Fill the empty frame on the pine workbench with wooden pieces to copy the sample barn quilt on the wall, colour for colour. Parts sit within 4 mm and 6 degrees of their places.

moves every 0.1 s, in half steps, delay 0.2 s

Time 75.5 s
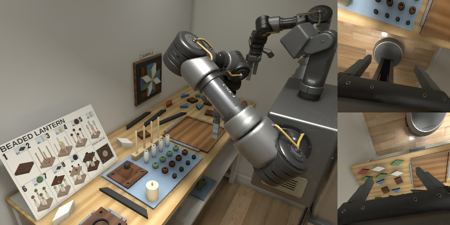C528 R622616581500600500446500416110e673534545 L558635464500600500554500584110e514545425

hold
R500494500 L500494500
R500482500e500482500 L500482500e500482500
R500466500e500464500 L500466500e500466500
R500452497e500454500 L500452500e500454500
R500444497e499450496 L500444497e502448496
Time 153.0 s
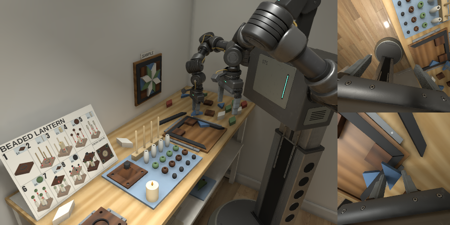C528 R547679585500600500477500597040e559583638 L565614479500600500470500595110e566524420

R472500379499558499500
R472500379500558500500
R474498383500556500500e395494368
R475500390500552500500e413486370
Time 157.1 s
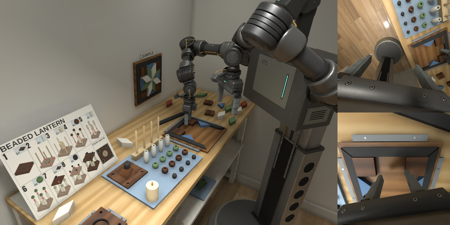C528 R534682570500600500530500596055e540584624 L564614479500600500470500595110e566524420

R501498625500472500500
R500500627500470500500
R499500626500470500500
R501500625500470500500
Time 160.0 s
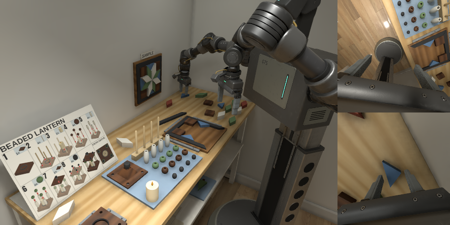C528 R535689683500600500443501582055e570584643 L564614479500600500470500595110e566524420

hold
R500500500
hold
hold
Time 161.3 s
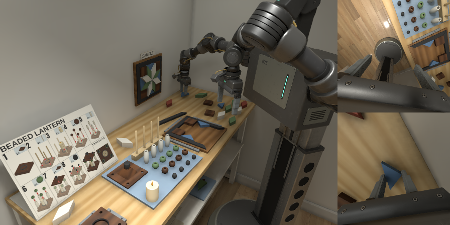C528 R535685682500600500446500584040e574581644 L564614479500600500470500595110e566524420

R496474392500570500500
R495492377499580499500
R493498371499584499500e520508504
R493500371499584499500
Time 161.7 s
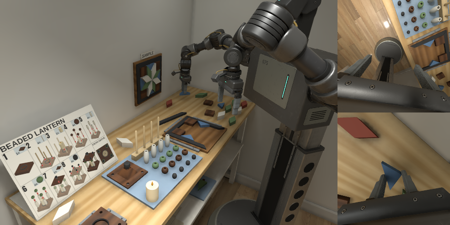C528 R534679662500600501489499599040e585577648 L565614479500600500470500595110e566524420

R494500372497584500500
R497500370497586500500
R495500371499586499500
R494500370499586499500
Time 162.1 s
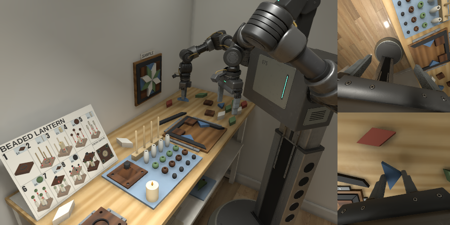C528 R533679639500600500541500591040e585579648 L564614479500600500469500595110e566524420

R493502371500584500500
R494502372500584500500
R495500371499586499500
R495498371499586499500e404504458
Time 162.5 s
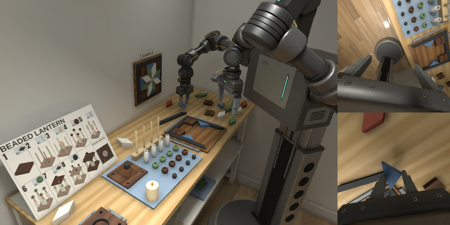C528 R531679610500600501589500546040e572580644 L564614479500600500469500595110e566524420

R494498372500586500500e396502446
R494498378500582500500e397506435
R495500382499580499500e401510428
R497502397499570499500e414512427
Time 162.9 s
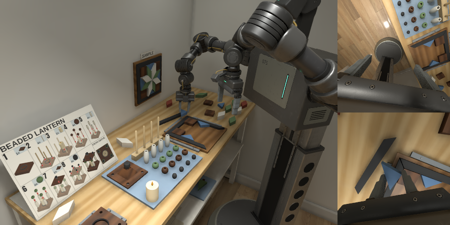C528 R530679584500600501599500488040e551582633 L565614479500600500470500595110e566524420

R498506418500556500500e432512438
R498512445499540501500e455508454
R498516469499522501500e474506472
R499512487e491506490
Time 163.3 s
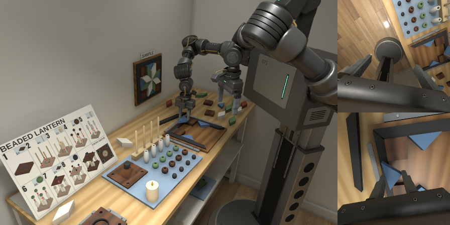C528 R529680566500600500586500449040e536584620 L564614479500600500470500595110e566524420

R500506497500502500500
hold
hold
hold
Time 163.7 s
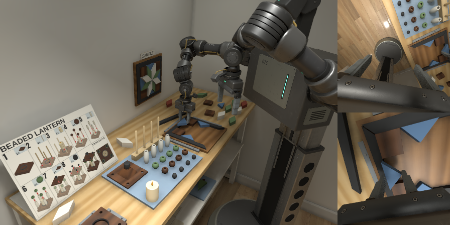C528 R529682564500600500584500446040e535585618 L564614479500600500470500595110e566524420

R500504500
R500510500500502500500
R500518500
R500526500
R500526500
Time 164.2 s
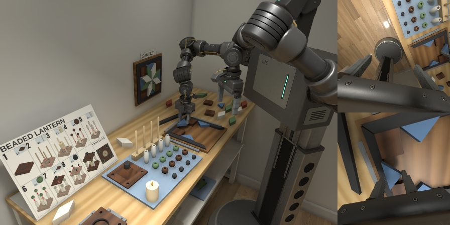C528 R529684564500600500584500445040e534586618 L565614479500600500470500595110e566524420

R500520500
R501514499
R500508500
hold
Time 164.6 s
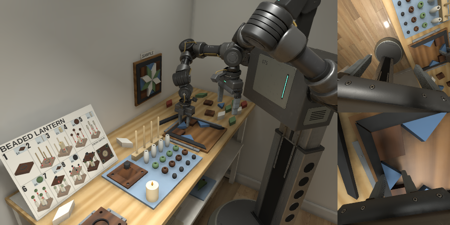C528 R529688564500600500584500445040e534588617 L564614479500600500470500595110e566524420

R499500501
R499500501
hold
hold
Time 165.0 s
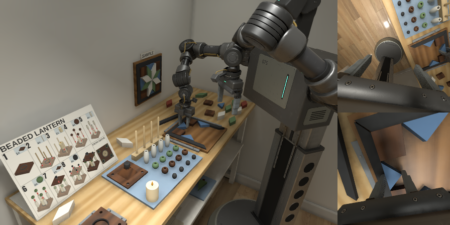C528 R529689565500600500584500445040e534589617 L565614479500600500470500595110e566524420

R500500500500500500516
hold
hold
hold
R501488501
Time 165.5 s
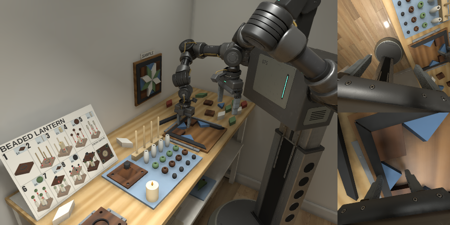C528 R528689565500600500584500445056e534589617 L564614479500600500470500595110e566524420

R501468504
R507456526
R520460557500502500500
R533474592500504500500
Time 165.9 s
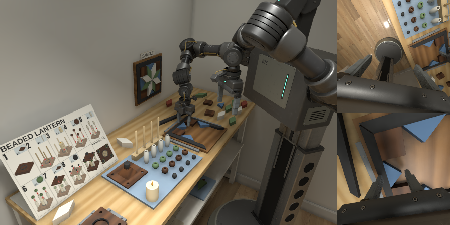C528 R529684567500600500584500445056e536586620 L564614479500600500470500595110e566524420

R541488612500506500500
R542496619500506500500
R542500622500506500500
R542500622500506500500
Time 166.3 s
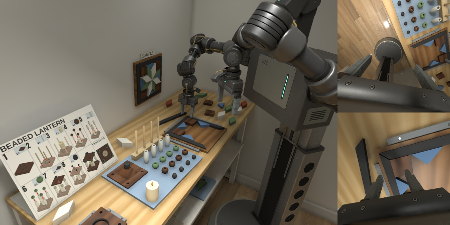C528 R536680588500600500582500442056e558582637 L565614479500600500470500595110e566524420

R543500623500506500500
R542500622500506500500e623488536
R542500622500506500500e614492526 Le503502500
R542500622501506499500e603492514
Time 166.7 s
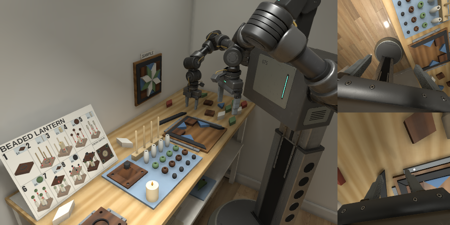C528 R544680610500600499580500440056e578579646 L564614479500600500469500595110e566524420

R543498621503506500500e586486511
R543500621501506501500e573488503
R543500623500506500500e561490501
R543500623500506500500e548494499
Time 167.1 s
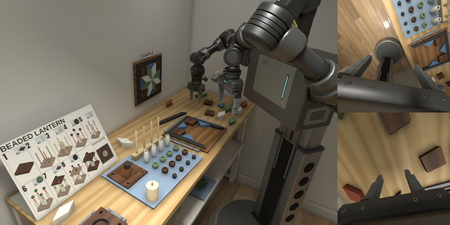C528 R554680638500600500577500436056e603576650 L564614479500600500469500595110e566524420

R540500621501506501500e534494499
R540500618503506500500e518492499
R539498613e504498499
R533498598501504501500e496498498
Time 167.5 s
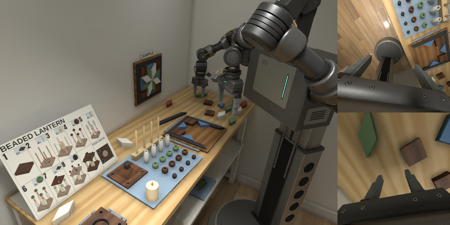C528 R563680664500600499574500433056e611575650 L565614479500600500470500595110e566524420

R526498582500504500500e489502502
R519500559e486504502
R511500536503502500500e492500500
R506498519e499496501
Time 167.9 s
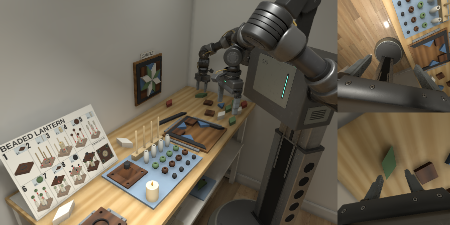C528 R569680681500600499572499431056e609575650 L565614479500600500470500595110e566525420

Re500500500
R500500500500500500500
R500500500
hold
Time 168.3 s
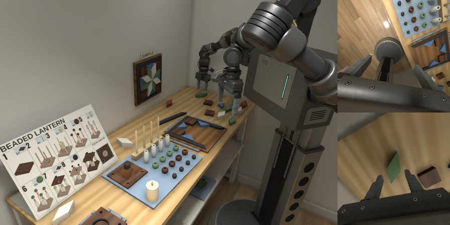C528 R569680683500600500572500431056e608575650 L565614479500600500469500595110e566524420

R500502500
R501516499500502500500
R503530500
R501538501
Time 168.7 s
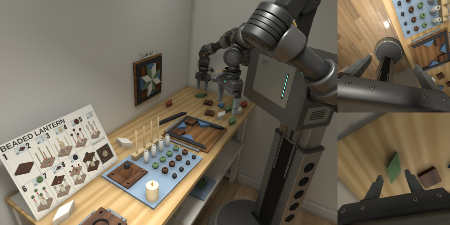C528 R570681684500600500572500430056e608576650 L565614479500600500470500595110e566524420

R501536501
R500524500
R500514500
hold
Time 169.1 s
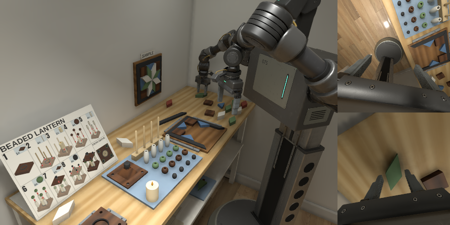C528 R570688684500600500571500430056e605579650 L564614479500600500470500595110e566524420

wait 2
R501500499
hold
R501500499500500500460
R500498500500500500460
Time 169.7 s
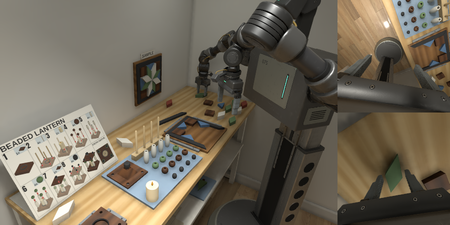C528 R570689684500600500571500430056e605580650 L564614479500600500470500595110e566524420

R500498500500500500460
R500500500500500500460
R500500500500500500490
R500500500500500500490
R500488497500500500490
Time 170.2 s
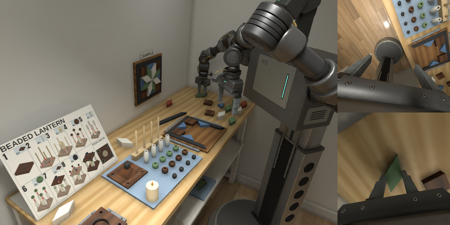C528 R570689684500600500571500430041e605580650 L565614479500600500470500595110e566524420

R500468497
R497450481500490500500
R488444451500474500500
R478454420500456500500e531466498
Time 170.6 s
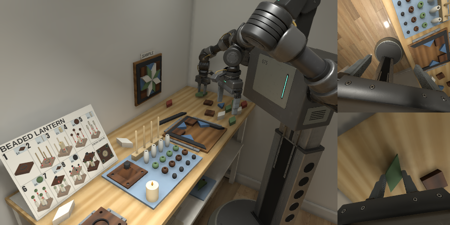C528 R569684682500600500573500432041e608576650 L564614479500600500470500595110e566524420

R469474395500440500500e517480498
R465492383499432499500e500486500
R464500378499430499500e487494501
R463502374497430500500
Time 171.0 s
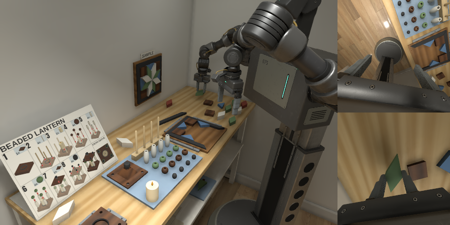C528 R564677663500600501593500464041e611571650 L565614479500600500469500595110e566524420

R464500375500430500500
R464498375500428500500
R465500377499430499500
R464500378497430500500
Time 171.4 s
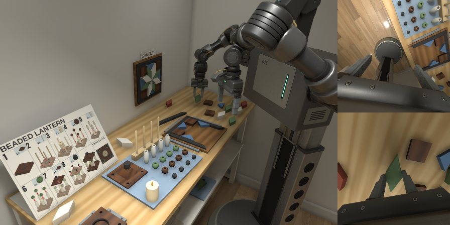C528 R556677637500600501599500515041e603571650 L565614479500600500470500595110e566524420

R465500377497430500500
R465500377500432500500
R465500377500430500500
R465500377500430500500
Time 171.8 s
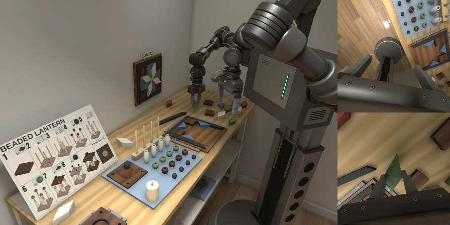C528 R549677612500600500579500561041e585575648 L565614479500600500470500595110e566524420

R464500378500430500500
R463500377500430500500e369538438
R464500378499430499500e370532421
R465498380499432499500e375526409
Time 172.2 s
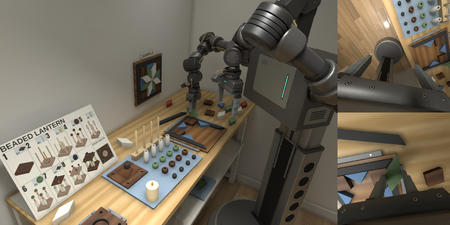C528 R541678587500600500539500592041e560584638 L564614479500600500470500595110e566524420

R469500384500436500500e384516403
R473502400500444500500e401502404
R478506423500456500500e425492419
R484510447499470501500e453494440
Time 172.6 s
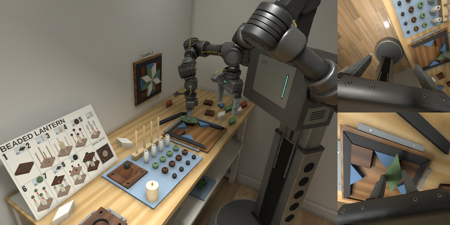C528 R534678563500600500494500600041e536587619 L564614479500600500470500595110e566524420

R493514471499484501500
R498512489500492500500
hold
hold
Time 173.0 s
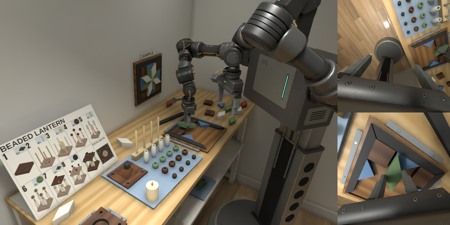C528 R532680556500600500479500598041e529587611 L564614479500600500470500595110e566524420

hold
R500504500
R500512500
R500520500
R500526500
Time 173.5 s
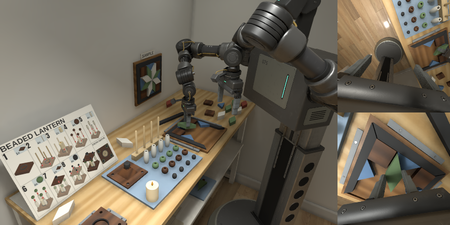C528 R532681556500600500479500598041e529588610 L565614479500600500470500595110e566524420

R500526500
R500522500
R500514500
R501508499499500501500
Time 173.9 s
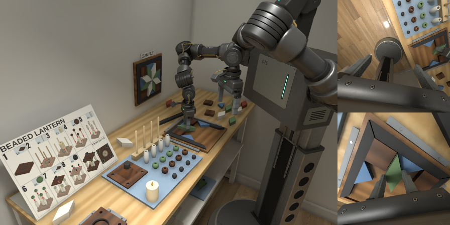C528 R532686556500600501479500598041e529591610 L564614479500600500470500595110e566524420

hold
R500500500
hold
hold
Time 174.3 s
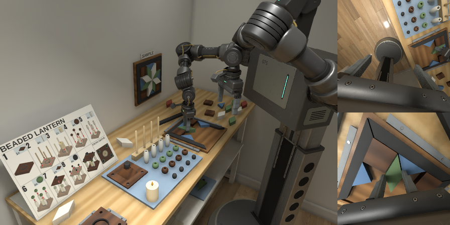C528 R532688556500600500479500598041e529591610 L565614479500600500469500595110e566524420

R500500500500500500510 L508496485500496500500
R500498500500500500509 L520490468500490500500
R500482500 L530484447500484500500
R501460499500504500500 L537482436500482500500
R500438497500520500500 L536484439500482500500
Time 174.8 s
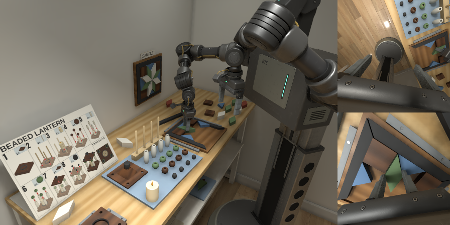C528 R532687556500600500479500598050e529591610 L567613475500600500465500594110e568523414

R501428499500538500500e496444504 L532486449500486500500
R500432500500558500500e494438500 L521490467499490499500
R500442500501568499500e494440497 L511494482499494499500e508494488
R499452501501572499500e496448496 L505498493e507496493
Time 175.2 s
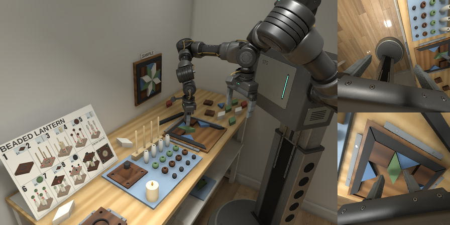C528 R532675555499600499498501600050e529581611 L574610463499600500455500589110e573521403

R499460501501568499500e499460499
R500466500500556500500e503470503
R501474499500544500500
R503484500500530500500
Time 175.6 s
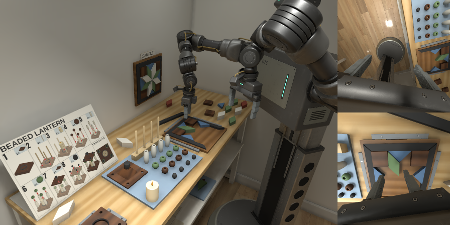C528 R532665556500600500545500589050e529572611 L575609462500600500453500588110e574520402

R500490500501516499500
R500496500500508500500
R499498499
R500500500500500500500
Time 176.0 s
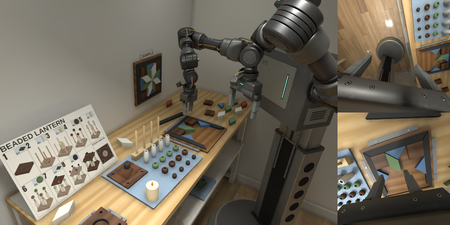C528 R532662556500600500561500579050e529570611 L575609462500600500453500588110e574520402

hold
hold
B500500502
B500500511
B500500524
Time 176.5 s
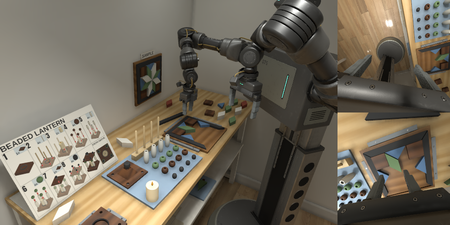C528 R532662556500600500562500579050e529570611 L575609462500600500453500588110e574520402

R500498497 B500500536
R500498494 B500500546
L502500496 B500500556
L502500496500498500500 B500500563
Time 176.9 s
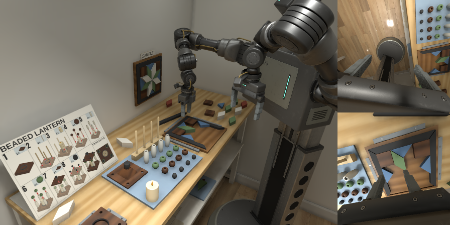C528 R528662547500600500555500584050e518570599 L578609456500600500446500584110e584520396

B500500569
B500500573
R500500497 B500500575
B500500576
